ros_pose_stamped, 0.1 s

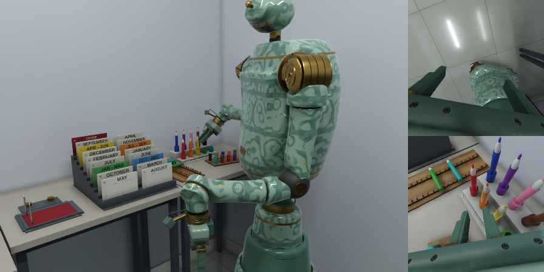R 195 -600 915, 69 -1 -72, 14 -98 15, 26. L 355 247 775, 0 0 -100, 0 -100 0, 110. Base. Camera 474 1031 1321, -17 -96 -23, -98 18 -1
right_pose: {position: {x: 0.1955, y: -0.6004, z: 0.9148}, orientation: {x: 0.923, y: 0.091, z: 0.372, w: 0.044}}
right_gripper: {position: 0.0256}
left_pose: {position: {x: 0.3546, y: 0.2473, z: 0.7746}, orientation: {x: -1.000, y: 0.000, z: 0.000, w: 0.000}}
left_gripper: {position: 0.1100}
base: {forward: 0.0000, left: 0.0000, turn_left: 0.000}

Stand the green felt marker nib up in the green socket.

right_pose: {position: {x: 0.2228, y: -0.5747, z: 0.9081}, orientation: {x: 0.945, y: 0.120, z: 0.299, w: 0.054}}
left_pose: {position: {x: 0.3548, y: 0.2472, z: 0.7746}, orientation: {x: -1.000, y: 0.000, z: 0.000, w: 0.000}}
